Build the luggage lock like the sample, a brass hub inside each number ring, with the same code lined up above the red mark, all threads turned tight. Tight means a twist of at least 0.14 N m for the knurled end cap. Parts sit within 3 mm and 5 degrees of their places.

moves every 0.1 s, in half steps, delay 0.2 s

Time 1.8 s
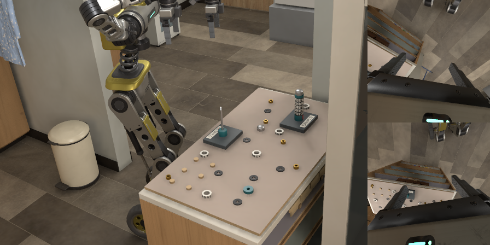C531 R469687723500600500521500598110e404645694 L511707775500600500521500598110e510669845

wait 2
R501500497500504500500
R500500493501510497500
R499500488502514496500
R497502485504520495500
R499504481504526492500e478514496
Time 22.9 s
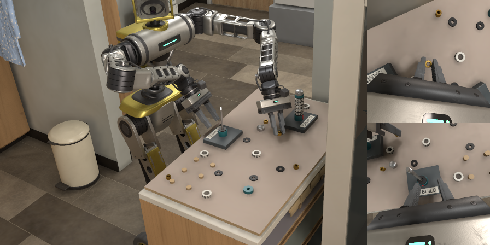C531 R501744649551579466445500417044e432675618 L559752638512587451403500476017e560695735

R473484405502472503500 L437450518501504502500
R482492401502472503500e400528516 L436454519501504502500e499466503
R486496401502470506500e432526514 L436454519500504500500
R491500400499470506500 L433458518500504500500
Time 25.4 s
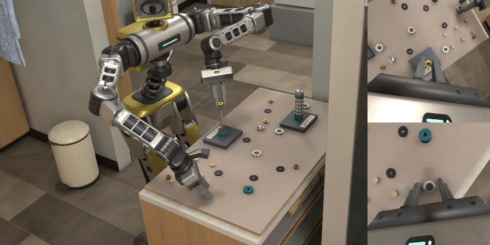C531 R494761573550587508515500401044e415692615 L510727651508587450401500485017e556677730

R500502500500500500466 L498552501e499518496
L500572500
L500582500
L500570500
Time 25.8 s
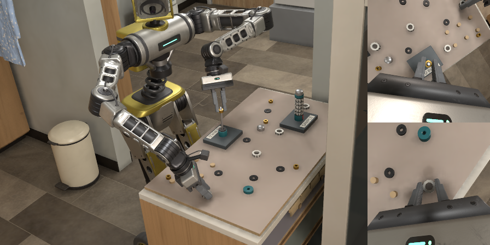C531 R494762573550586507514500401030e415693615 L510735651508587451401500485017e556680729

L500548500
L500528500
L500514500500500500512
hold
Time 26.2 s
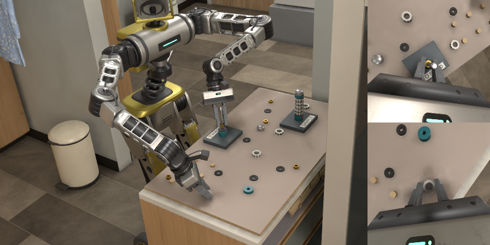C531 R493762573550586507515500401031e415693615 L510749651508587450401500485017e556689728

L500502500
hold
R500498500 L501498502500500500507
R501484502e497482499 L499486513
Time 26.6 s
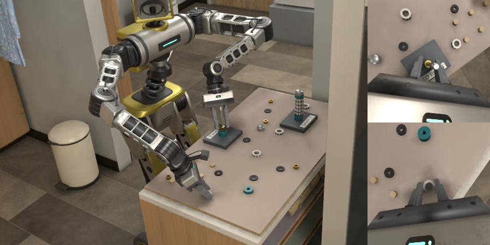C531 R493762573550586507514500401031e415693615 L510751651508587450401500485029e556690728

R503466508 L499476527500502500500
R506450527500502500500 L512472533500512500500
R511446548500506500500 L527474530497524499500
R516446567500510500500 L533480521496532501500
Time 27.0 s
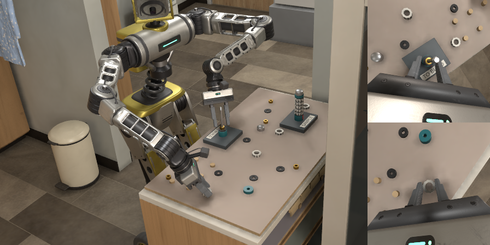C531 R494758574550586507514500401031e414690615 L510749654507586450401500485036e557688730

R518448577501514502500 L533488514496536501500e525488558
R517450580501516502500 L531492506497536499500
R520454583500516500500 L530494502497536499500
R521460585502516499500 L530498494497536502500
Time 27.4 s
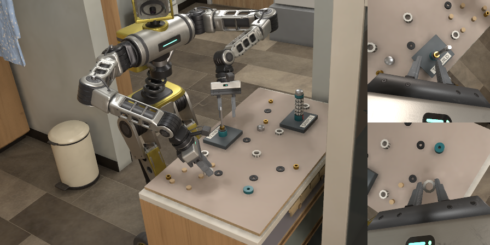C531 R497747587550587503507500400031e407681616 L516744659496585448400500507036e563686743

R521460585502516499500 L528502488495536503500
R519462586501518502500 L527506482496536501500
R519464586501518502500 L522508478496536501500
R519466586502516499500 L518510476496536501500
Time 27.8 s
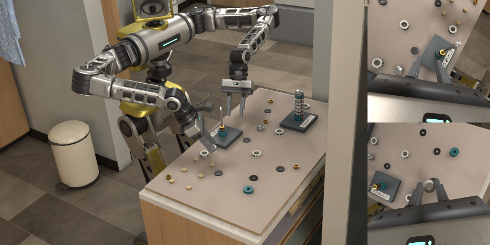C531 R501737605550586497495500400031e404673618 L523744658481584449406499533036e566686750

R520468588502516499500 L515516476496538501500
R521472589501518502500 L512518475497538502500
R521474589501518502500e550452517 L510518476495536503500
R520478590502516499500e556452523 L509520477495536503500
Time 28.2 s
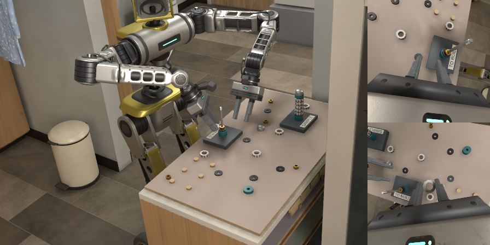C531 R505729624549586491483500402031e409665619 L527746653467582453418500558036e565692748

R519484589502512499500 L509524477497536502500
R517492573500508500500 L507530478497532502500
R513502552 L505536482497526502500
R507508532502502499500 L502536492498516501500
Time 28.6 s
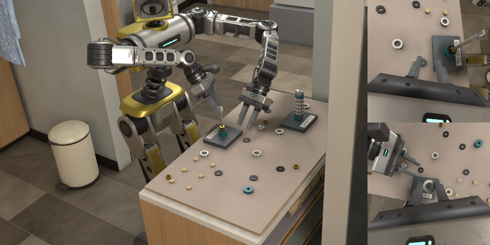C531 R509725644548587486472500404031e420655624 L529750648453580462437499578036e562700740

R503508515 L499530496
R501506504 L501520497
R501504502 L500510500
hold
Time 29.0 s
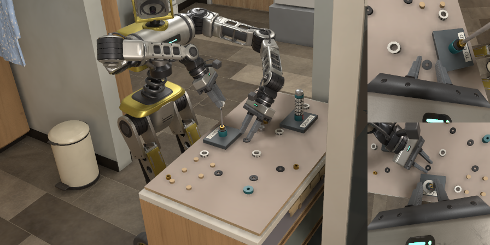C531 R511726652548586485469500405031e427653625 L530758646447579468447499585036e558705735

hold
L500500500
hold
L500502500
R500510500 L500508500
R500524500 L499516503
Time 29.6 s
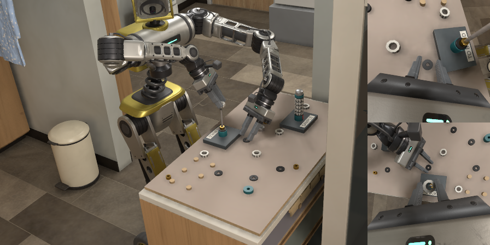C531 R511726652548586485470500405031e427653625 L530759646447579468447500585036e558706735

R500542500 L499514503
R499558498e523520494 L500508500500502500464
R497572499
R498576501 L500502500500500500500
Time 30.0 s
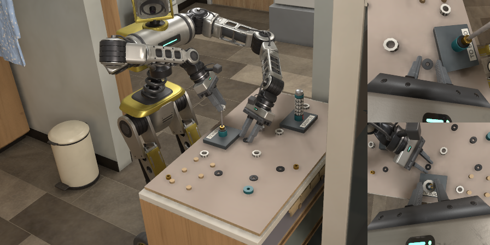C531 R511731652548586485470500405031e429655624 L530761646447579468447500585036e558707735

R500560500
R502538499
R500524500
R500516500
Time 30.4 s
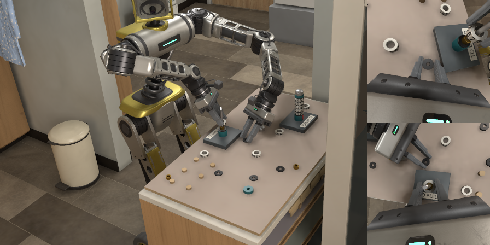C531 R511746652548586485470500405031e435663622 L530762646447579468448500585028e558707735

R500510500
R500508500501500502512
Re505496504
hold
